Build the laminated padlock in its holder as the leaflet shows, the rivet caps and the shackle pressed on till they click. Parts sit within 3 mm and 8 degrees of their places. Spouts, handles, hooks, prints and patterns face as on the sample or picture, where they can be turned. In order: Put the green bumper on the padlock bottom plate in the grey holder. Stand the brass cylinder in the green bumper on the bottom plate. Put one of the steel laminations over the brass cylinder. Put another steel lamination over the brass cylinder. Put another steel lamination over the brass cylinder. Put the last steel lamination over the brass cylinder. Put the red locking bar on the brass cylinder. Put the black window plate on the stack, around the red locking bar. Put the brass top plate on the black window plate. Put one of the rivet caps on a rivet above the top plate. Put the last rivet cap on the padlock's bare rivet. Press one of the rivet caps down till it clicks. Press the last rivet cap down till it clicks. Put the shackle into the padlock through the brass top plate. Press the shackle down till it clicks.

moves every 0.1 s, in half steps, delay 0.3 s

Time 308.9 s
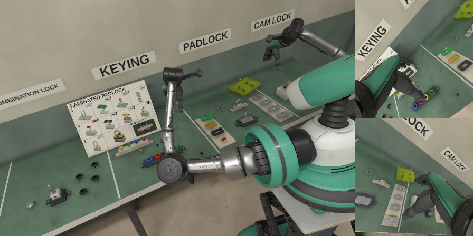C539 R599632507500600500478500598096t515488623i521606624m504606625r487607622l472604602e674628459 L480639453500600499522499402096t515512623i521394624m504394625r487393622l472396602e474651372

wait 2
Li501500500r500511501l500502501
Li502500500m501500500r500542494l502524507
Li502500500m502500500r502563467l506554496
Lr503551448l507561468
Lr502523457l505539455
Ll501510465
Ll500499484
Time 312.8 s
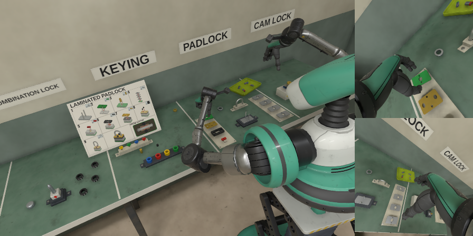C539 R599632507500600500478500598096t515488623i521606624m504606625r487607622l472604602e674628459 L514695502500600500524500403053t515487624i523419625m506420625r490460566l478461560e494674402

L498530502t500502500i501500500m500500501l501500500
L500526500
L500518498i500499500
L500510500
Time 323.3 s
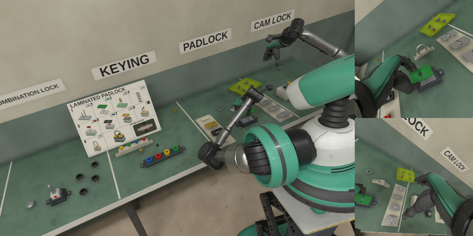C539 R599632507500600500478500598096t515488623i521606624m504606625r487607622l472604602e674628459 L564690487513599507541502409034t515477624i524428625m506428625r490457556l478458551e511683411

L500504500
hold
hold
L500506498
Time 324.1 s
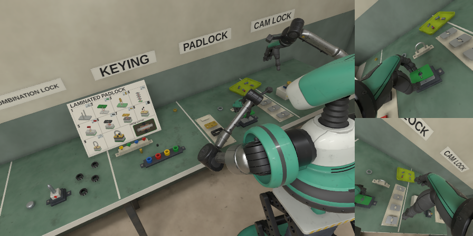C539 R599632507500600500478500598096t515488623i521606624m504606625r487607622l472604602e674628459 L564693487513599507540502409034t514477624i524428625m506428625r490457556l478458551e511684409

L502526500499500504500
L500518500499500504500
L500510500t501488498i499506499m500506499
L500504500t500496500i500502500m500502500
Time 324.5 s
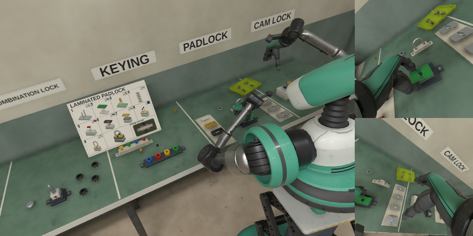C539 R599632507500600500478500598096t515488623i521606624m504606625r487607622l472604602e674628459 L564700487510599506540501409034t514477624i524428625m506428625r490457556l478458551e511685408

Lt500501500i500499500m500499500
Lt500501500m500498500
Lt500501500i500498500m500497500
Lt500501500i500497500m500497500
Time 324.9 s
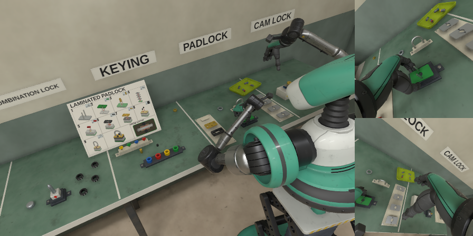C539 R599632507500600500478500598096t515488623i521606624m504606625r487607622l472604602e674628459 L564702487508600506540502409035t514478625i524428625m506428625r490457556l478458551e511685408

Lt500505499i500495500m500494500r500501501l500501501
Li500497500m500494500r500501502l500500503
Lt501503500m500494501r500502506l500501504
Lm500498500r500501504l501502506
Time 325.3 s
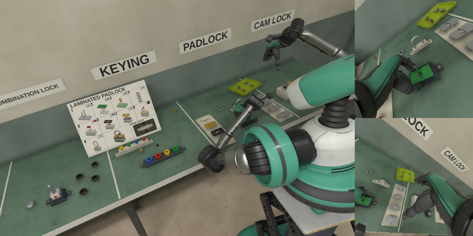C539 R599632507500600500478500598096t515488623i521606624m504606625r487607622l472604602e674628459 L564702487508600506540502409040t514480625i524425625m506426625r490457556l478458551e511686408

Li500499500m500501500r500502506
Lr500501505l501501502
Lr500501503l500500502
Lr500500502
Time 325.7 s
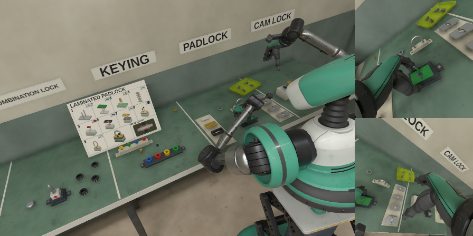C539 R599632507500600500478500598096t515488623i521606624m504606625r487607622l472604602e674628459 L564702487508600505540502409048t515484624i524423625m506420625r490459561l478460556e511686408

hold
Ll501500501
L500488498
L500476498l501501501
L500452500
L496434499t500497500i500502500m500502500
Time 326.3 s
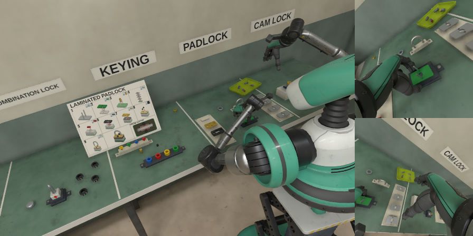C539 R599632507500600500478500598096t515488623i521606624m504606625r487607622l472604602e674628459 L564702487508600505540502409047t515484624i524422625m506422625r490460566l478460559e511686408

L479426493500502502500t500492500i500508500m500508500
L456434486t500489500i500511500m500512500
L424458477500506500500t500498500i500500501m500501500e445480472
L401486472498508500500t500493499i500502500m500502499r500500499l500500498
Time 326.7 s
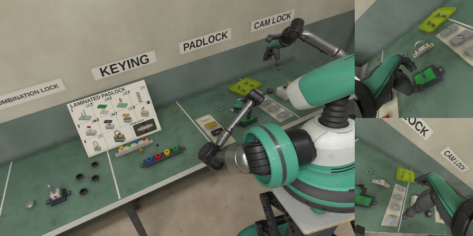C539 R599632507500600500478500598096t515488623i521606624m504606625r487607622l472604602e674628459 L564695487508599506540502409047t515484624i524422625m506422625r490460566l479461560e512683411

L389500468498512502500t500497500i500503500m500503500r500500501l500500499
L389500468500514502500t500497500i500503500m500503500r500499500
L391500469500516502500t501492498i499506499m500505499r500499498l500499499
L393500469499516504500t500501500i500501500m500499500r501500500l500500501
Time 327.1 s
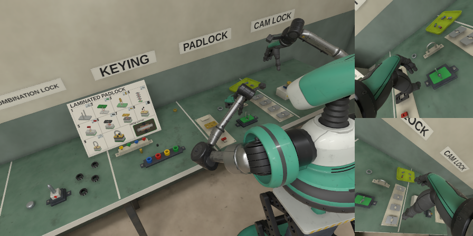C539 R599632507500600500478500598096t515488623i521606624m504606625r487607622l472604602e674628459 L550684483508600505537502407033t515476624i524428626m506429625r490460566l479461560e502679406

L391500469499516504500t500495499i500503499m500502499r500501500l501500500
L391502470500516502500t499503501i501500500m500500501r500500501l501500501
L391502470500516502500t500497500i500501500m500502500e458450409
L391502469500516502500t501492498i499504499m500504499r500500498l500500498
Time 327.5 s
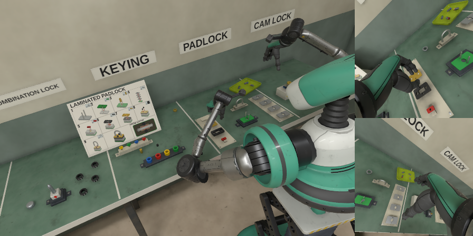C539 R599632507500600500478500598096t515488623i521606624m504606625r487607622l472604602e674628459 L527684476507600504526502404020t516469623i523434625m506434624r490459565l478461558e488676388

L391500469500516502500t500502500i500500501m500500501r500500501l500500501
L391500469500516502500t499505501m500499501r500500501l500500501
L391498470499516504500e496484455
L391500470499516504500i500499500
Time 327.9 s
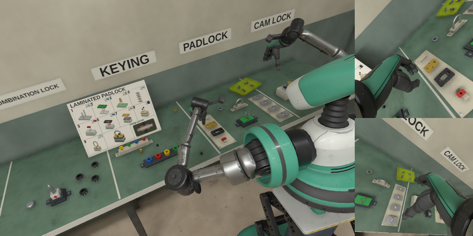C539 R599632507500600500478500598096t515488623i521606624m504606625r487607622l472604602e674628459 L506684471506600503516502401020t515469624i524435625m506434625r490460566l479461559e479666369

L391502469498516502500
L389500468498516502500
L391500469499516504500
L391500469499516504500
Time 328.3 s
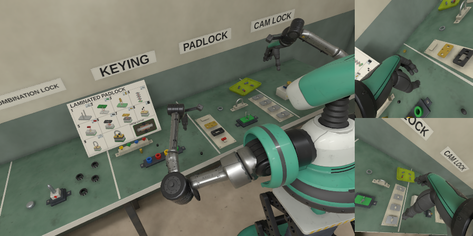C539 R599632507500600500478500598096t515488623i521606624m504606625r487607622l472604602e674628459 L481684464505600502502502400023t515472624i524434626m506434625r490460566l479461560e477662358

L391502469499516504500
L391500470499516504500
L395500471499516504500
L399500472499516504500
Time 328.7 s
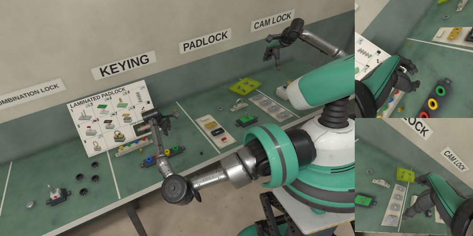C539 R599632507500600500478500598096t515488623i521606624m504606625r487607622l472604602e674628459 L457684457504600501491502400023t515472624i524434626m506434625r490460566l479461560e477661358

L407508475499516504500
L422518479499514504500
L449532487497514504500
L473540494497514504500
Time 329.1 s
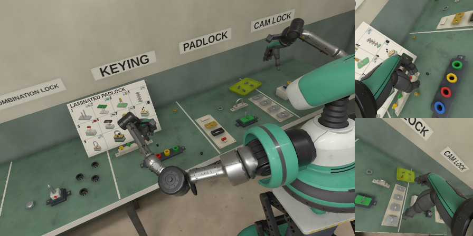C539 R599632507500600500478500598096t515488623i521606624m504606625r487607622l472604602e674628459 L435685451503600501479501402023t515472624i524434626m506434625r490460566l479461560e475656364

L488534498499512504500
L496522499500510502500
L500510500500506502500
hold
